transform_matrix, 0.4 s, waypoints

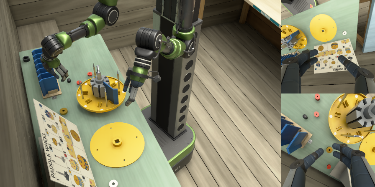R 506 -175 195, -20 7 -98, -39 91 14, 22, tips 0 -20 146, 12 19 147, -12 19 147. L 445 301 391, 26 -23 -94, 64 77 0, 52, tips 0 35 145, 12 -34 146, -12 -34 147. Base. Camera 932 955 1230, -45 -54 -71, -76 65 -1
right matrix: -0.899 -0.390 -0.200 0.506 -0.410 0.910 0.068 -0.175 0.155 0.143 -0.977 0.195; gripper: 0.022; thumb: 0.000 -0.020 0.146; index: 0.012 0.019 0.147; middle: -0.012 0.019 0.147
left matrix: -0.718 0.644 0.265 0.445 0.603 0.765 -0.226 0.301 -0.348 -0.003 -0.937 0.391; gripper: 0.052; thumb: 0.000 0.035 0.145; index: 0.012 -0.034 0.146; middle: -0.012 -0.034 0.147
base: 0.000 0.000 0.000

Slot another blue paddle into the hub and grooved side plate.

right matrix: -0.962 0.264 -0.068 0.522 0.251 0.955 0.161 -0.286 0.108 0.138 -0.985 0.159; thumb: 0.000 -0.021 0.146
left matrix: -0.712 0.651 0.261 0.445 0.610 0.759 -0.228 0.301 -0.346 -0.003 -0.938 0.391; thumb: 0.000 0.035 0.146; index: 0.012 -0.035 0.146
